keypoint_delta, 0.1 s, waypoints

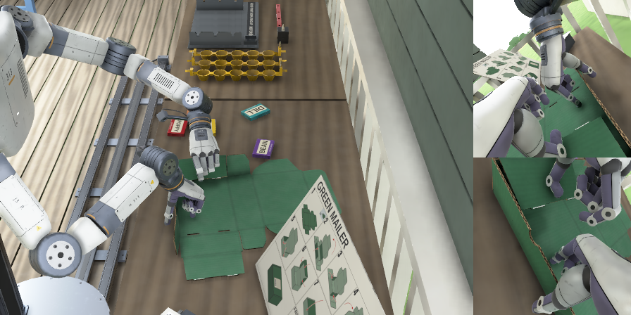R -160 1108 1248, -17 98 -13, 77 21 61, 46, tips 15 1 126, 14 82 129, 6 44 69, -10 41 61, -22 40 55. L -114 1059 1338, 6 93 -37, -13 38 92, 27, tips 15 -18 106, 16 -77 108, 6 -43 74, -10 -41 66, -21 -39 59. Base. Camera 1135, -1 59 81, 100 1 0

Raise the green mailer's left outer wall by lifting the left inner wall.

R502518499489493492494502496t500500500i500509499m500500499r500500499l500499500 L503466505493505533498514521t501502500i500502499m500500500r500500498l500500500 B500500500
